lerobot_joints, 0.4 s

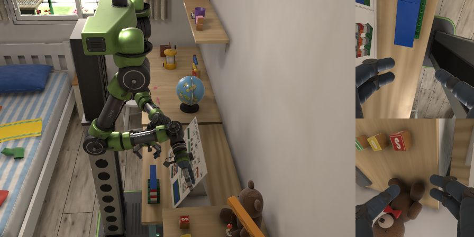R joints 0 -35 137 -68 -86 -86, 292 -391 279, 28 -47 -84, 11 88 -46, 45, tips 0 -31 145, 12 31 147, -12 30 146. L joints -71 -11 111 40 -107 85, 112 -80 150, 0 0 -100, -100 -7 0, 58, tips 0 38 137, 12 -36 139, -12 -37 139. Torso joints 726. Base. Camera 137 -1271 1305, 8 79 -61, 100 -9 2
{"right_j1.pos": 0.4, "right_j2.pos": -35.1, "right_j3.pos": 137.1, "right_j4.pos": -68.4, "right_j5.pos": -85.8, "right_j6.pos": -85.9, "right_grip.pos": 35, "right_thumb_x.pos": 0.0, "right_thumb_y.pos": -31.3, "right_thumb_z.pos": 145.5, "right_index_x.pos": 11.5, "right_index_y.pos": 30.7, "right_index_z.pos": 146.5, "right_middle_x.pos": -11.5, "right_middle_y.pos": 30.1, "right_middle_z.pos": 146.4, "left_j1.pos": -70.9, "left_j2.pos": -10.8, "left_j3.pos": 110.7, "left_j4.pos": 40.4, "left_j5.pos": -106.8, "left_j6.pos": 84.9, "left_grip.pos": 46, "left_thumb_x.pos": 0.0, "left_thumb_y.pos": 38.1, "left_thumb_z.pos": 137.2, "left_index_x.pos": 11.5, "left_index_y.pos": -36.4, "left_index_z.pos": 138.7, "left_middle_x.pos": -11.5, "left_middle_y.pos": -36.6, "left_middle_z.pos": 138.6, "t1.pos": 725.9, "forward.pos": 0.0, "left.pos": 0.0, "turn_left.pos": 0.0}

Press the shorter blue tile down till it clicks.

{"right_j1.pos": 0.4, "right_j2.pos": -35.1, "right_j3.pos": 137.0, "right_j4.pos": -68.4, "right_j5.pos": -85.7, "right_j6.pos": -85.8, "right_grip.pos": 35, "right_thumb_x.pos": 0.0, "right_thumb_y.pos": -30.9, "right_thumb_z.pos": 145.6, "right_index_x.pos": 11.5, "right_index_y.pos": 30.1, "right_index_z.pos": 146.5, "right_middle_x.pos": -11.5, "right_middle_y.pos": 30.8, "right_middle_z.pos": 146.2, "left_j1.pos": -75.9, "left_j2.pos": -26.2, "left_j3.pos": 131.9, "left_j4.pos": 41.8, "left_j5.pos": -109.3, "left_j6.pos": 91.9, "left_grip.pos": 47, "left_thumb_x.pos": 0.0, "left_thumb_y.pos": 38.4, "left_thumb_z.pos": 137.2, "left_index_x.pos": 11.5, "left_index_y.pos": -37.1, "left_index_z.pos": 138.5, "left_middle_x.pos": -11.5, "left_middle_y.pos": -37.3, "left_middle_z.pos": 138.3, "t1.pos": 726.1, "forward.pos": 0.0, "left.pos": 0.0, "turn_left.pos": 0.0}
